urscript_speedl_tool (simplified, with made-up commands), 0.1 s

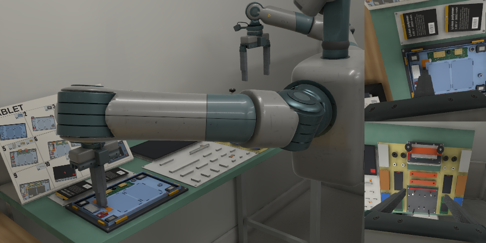R 282 347 1713, 0 100 0, 76 0 65, 128. L -265 531 1036, 0 100 0, 70 0 71, 0. Base. Camera 548, -2 29 96, 100 8 0

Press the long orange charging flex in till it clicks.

right: speedl(in_tool([0.006, -0.005, 0.002, 0.00, 0.00, 0.00]), a=5)
right: rq_move(0)
left: speedl(in_tool([0.021, 0.008, -0.115, 0.03, 0.00, -0.09]), a=5)
left: rq_move(175)
set_base([0.000, 0.000, 0.00])
